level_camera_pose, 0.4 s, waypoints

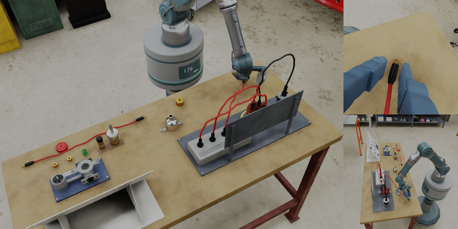R 311 1167 1317, 22 82 53, 96 -7 -28, 25. Base. Camera 1212, -4 73 68, 100 6 0
R578792579522582553596493472025 B500500500

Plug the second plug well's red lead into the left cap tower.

R578797580522582552595493471025
